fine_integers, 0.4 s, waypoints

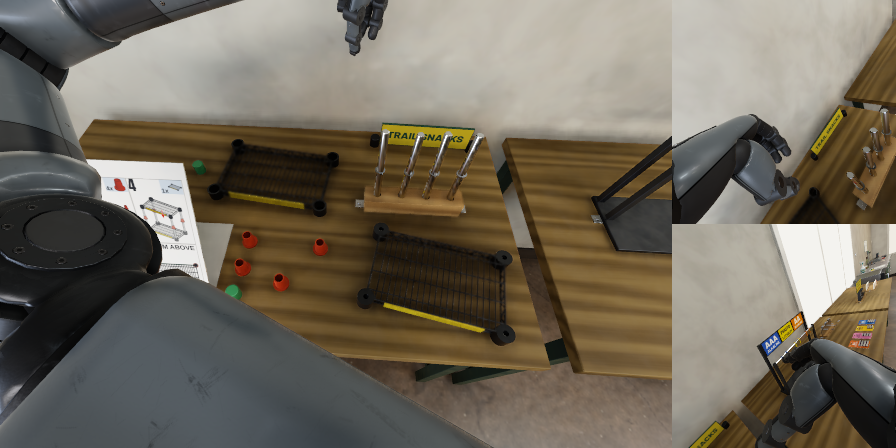R 466 -345 410, 59 61 -53, 72 -70 0, 96, tips 17 -13 122, 29 106 123, 6 107 125, -18 107 121. L 562 230 404, 2 1 -100, -100 -3 -2, 31, tips 17 -23 124, 26 -71 125, 6 -71 125, -13 -40 67. Base. Camera 111 33 645, 47 25 -85, 47 -88 0
46626,-34473,41017,-22675,-9638,-12538,9600,1685,-1270,12194,2906,10598,12349,560,10702,12461,-1797,10681,12108,56182,23020,40368,-22412,21744,-186,3149,1707,-2291,12385,2569,-7073,12467,560,-7107,12451,-1311,-4031,6668,0,0,0

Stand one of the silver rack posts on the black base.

46621,-34483,41027,-22675,-9639,-12539,9600,1682,-1267,12194,2905,10594,12350,560,10697,12462,-1797,10676,12109,55789,16318,26866,-22392,21753,-150,3148,1710,-2287,12387,2567,-7054,12476,560,-7066,12457,-1313,-4033,6699,0,0,0
